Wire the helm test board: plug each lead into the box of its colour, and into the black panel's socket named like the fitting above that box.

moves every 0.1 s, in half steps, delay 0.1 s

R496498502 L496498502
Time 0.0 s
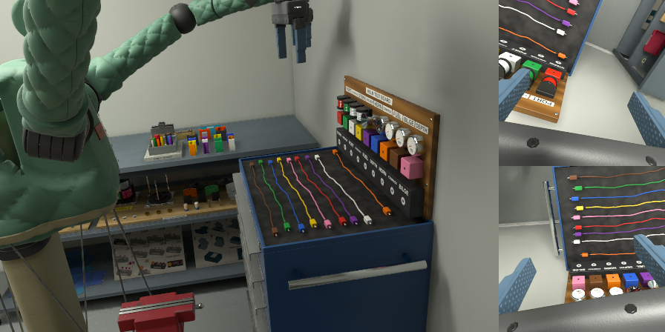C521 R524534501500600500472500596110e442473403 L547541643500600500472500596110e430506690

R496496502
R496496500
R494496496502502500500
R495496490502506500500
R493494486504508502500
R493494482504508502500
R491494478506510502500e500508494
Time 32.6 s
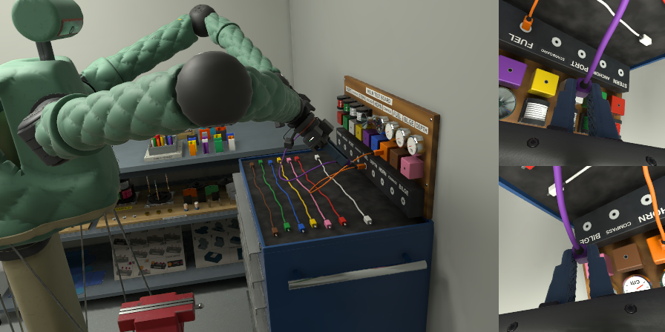C521 R560608512568572486520500598014e483529406 L553601579563572530458500591014e454510660

R531550552500462500500 L545516444498540500500e527538479
R529562554500462500500 L541520448498538500500
R532570546500470500500 L542522462500530498500
R538576538502478500500 L547524474500522498500
R551566529502486500500 L555522491498512500500e527542473
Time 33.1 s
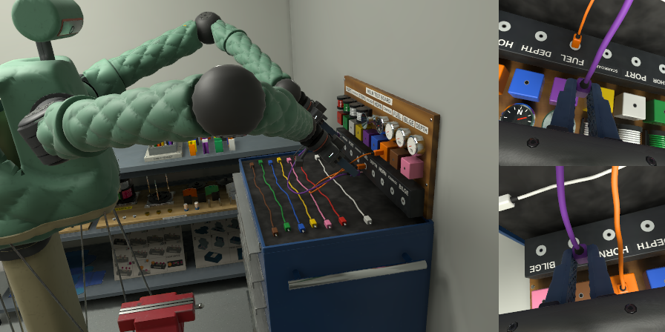C521 R572627525569572507490500599014e489536412 L567608567569572509487500599014e459517657

R557554523 L560516503498506500500e526538471
R550538531 L554510509e523536473
R540528540 L544506508
R526510537 L528500505
R513502527e524504545 L516498503
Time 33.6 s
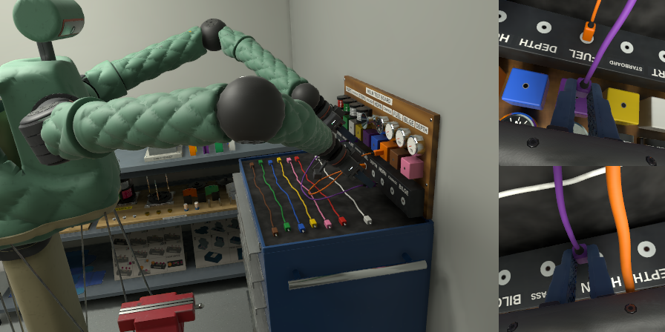C521 R583635532569572508488500599014e496541423 L579611568569572508489500599014e463523653

R503496514e516500533
Re511506521 L500496500
hold
hold
hold
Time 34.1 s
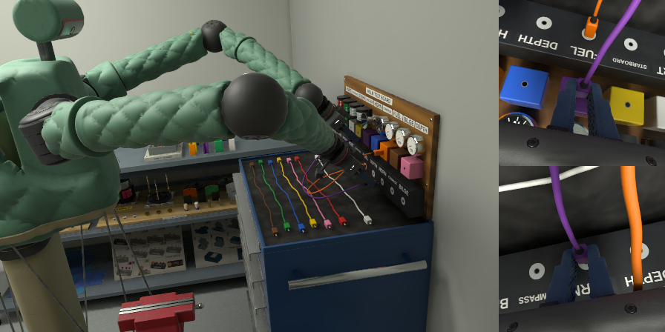C521 R584635533569572508488500599014e497540425 L580611568569572508488500599014e463523652

hold
R500496502 L498496504
R504496502 L502496502
R508496502 L506496502
R512496503 L510496503
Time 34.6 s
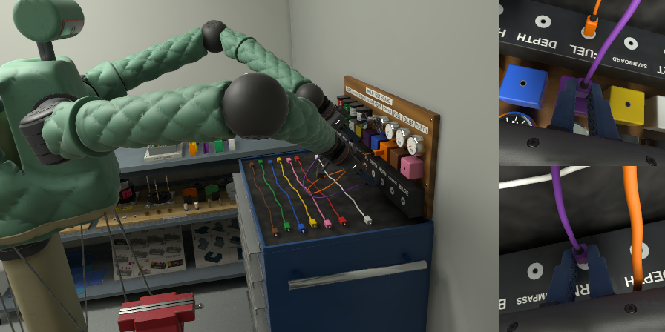C521 R585635534569572508488500599014e497541426 L581611568569572508488500599014e463524652

R516496505 L514496505
R516496505 L516498505
R518498503 L516498505
R522498503 L518498505e515518477
R522498503 L520498505
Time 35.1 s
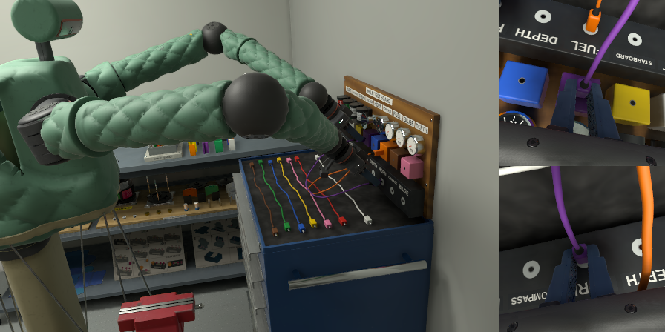C521 R588635534569572508488500599014e498541427 L584611568568573508488500599014e464525650

R520498503 L516498505
R516498503 L516498505
hold
hold
R508498502 L506498504
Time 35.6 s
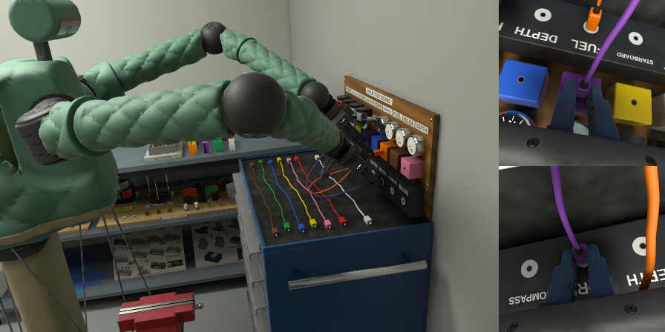C521 R588635534569572508489500599014e498541428 L584611568568573508488500599014e465525649

R500496502500500500511 L500498504500500498511
L498498504
hold
R496496500 L492494500
L488490497
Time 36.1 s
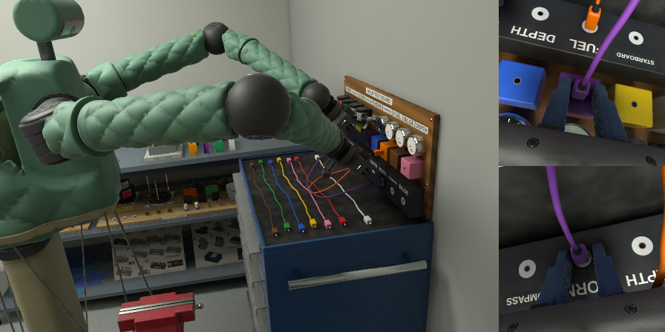C521 R588635534570571508488500599025e498541427 L585611568568572508488500599025e465525650

R488492499 L482488497
R474488499 L472486499
R450478495 L450476497e494486506
R428466492 L428468496e485474515
R409458483500504500500 L408468499500498498500e483476521
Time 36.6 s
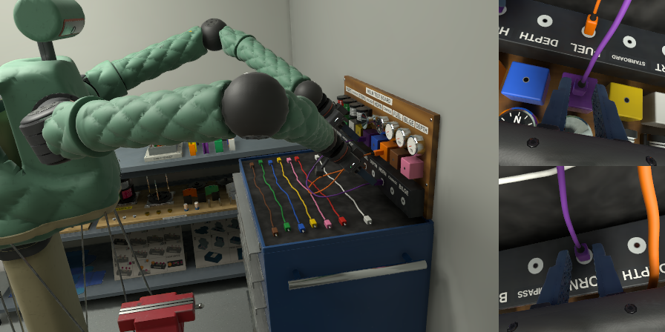C521 R580631533569572508488500599025e495539422 L575607567569572508488500599025e461519654

R401456473500508500500 L400478507500492500500e483484525
R416450458500520500500 L408490529500480500500e487490519
R437446443500532502500 L425496550500468500500e489494515
R461444436500538502500 L446502567500460502500e493500512
R479446441498540502500 L464502572500458502500e498506508
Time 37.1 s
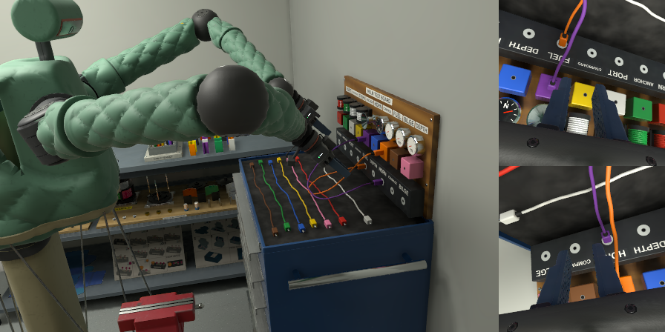C521 R561619521569572495508499600025e488534411 L554604576566572521469500595025e455513661

R493454448498542500500 L478500573500458500500e502506504
R498464456498544500503 L484500573500458500503e504510502
R500480462500544500500 L488500573500458500500e506514500
R502494470500542500500 L488506571502460502500e508518498
R501506474500542500500 L488514569502458500500e512524497
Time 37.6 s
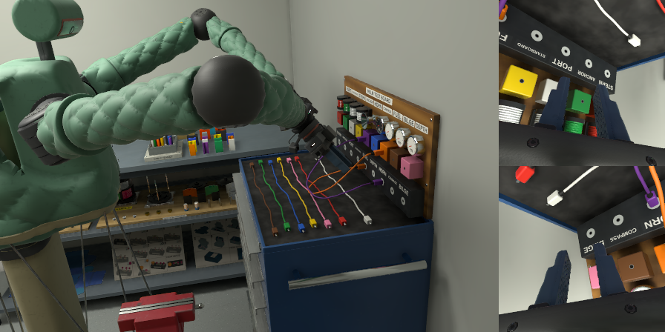C521 R561612510562572470544500590028e488531413 L551606594554572544437500578028e453513664

R499516478498540500500 L488522567500458500500e514530497
R499528482498540500500 L489534563500460500500e518538495
R501534484500542500500 L491542562500460500500e522546491
R503542488500540500500 L495552556500460500500e527552485
R507548486500540500500 L499560552500460500500
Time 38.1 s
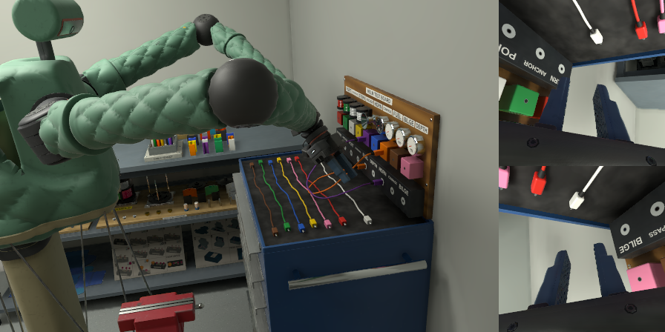C521 R562622505545572448576500565028e494535422 L549617612532572561411500546028e456520664

R511552489498540500500 L504566544500460500500
R515552489498540498500 L510568541500460500500
R518548493500540498500 L514562535500460500500e538572462
R520544491500540500500 L517554529502460500500
R520534493500540500500 L517542519502460498500
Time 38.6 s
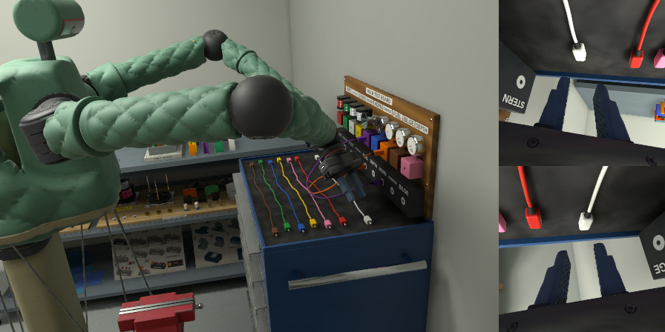C521 R567635502523572434594500534028e501544432 L553634621508572569401499512028e463534659

R516526495500538500500e525538553 L513534513500462498500
R512518499500534498500e521530549 L510524509500466500500
R506512500500524498500 L506516506500476500500
R502504500500512500500 L502506504500488500500
R498496502500504500500
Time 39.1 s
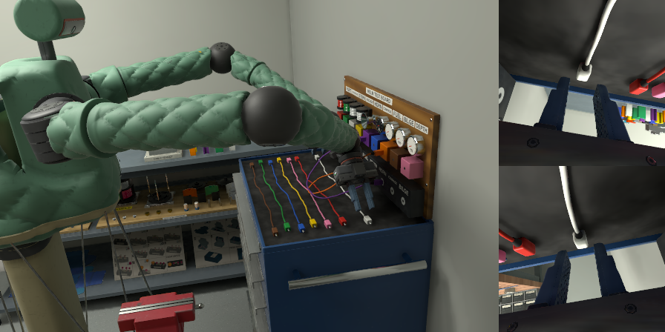C521 R570640501509572431599500513028e504549439 L556640622492572569401499490028e467544653

R496494502 L496496502
L496496500500500498500
hold
L498498502
hold
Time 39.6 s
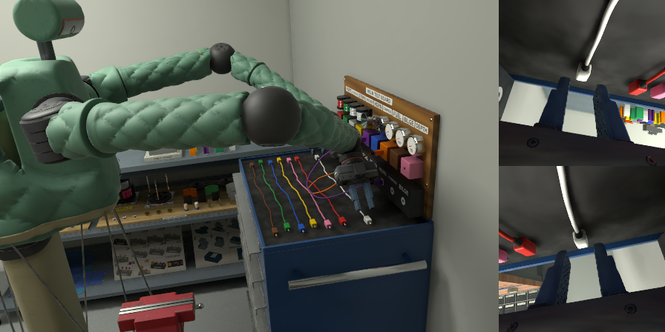C521 R570640501509572431599500512028e504549439 L556640622493572569401500490028e467544653

R498500498 L498502504
R498504496 L498506508498502500500
R499514490 L495514512
R499520486 L495520516
R499522486 L495522516
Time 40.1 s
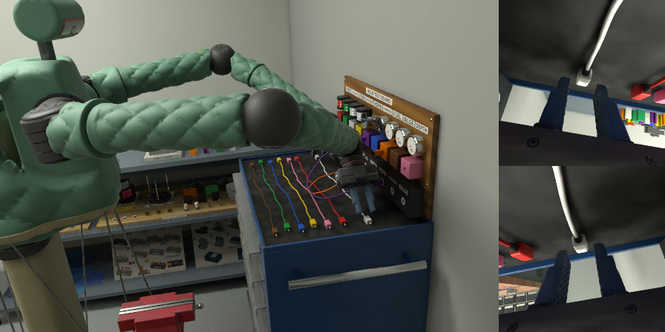C521 R570644499509572431599500512028e504551438 L556644625493572569400500490028e467546655

R499516490 L497516512
R498508494 L498510508
hold
hold
R498496502500500500472 L496496500500500500472
hold
